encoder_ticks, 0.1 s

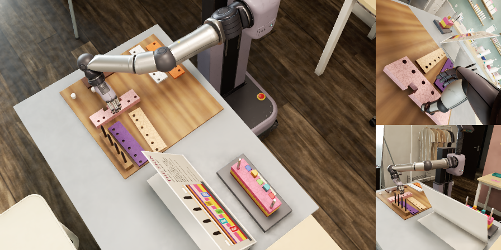R joints 118 83 -102 53 103 -107 -137, -21 -647 71, 0 0 -100, 100 5 0, 64, tips 12 1 104, 18 78 105, 4 77 105, -10 78 103. Torso joints 736. Base. Camera 865 -874 1576, -37 24 -90, 58 81 -2
3388,2996,888,2654,3217,831,485,64,12,1,104,18,78,105,4,77,105,-10,78,103,736,0,0,2048

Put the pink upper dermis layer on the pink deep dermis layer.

3388,2992,891,2659,3214,833,484,64,12,1,104,18,78,105,4,77,105,-10,78,102,736,0,0,2048
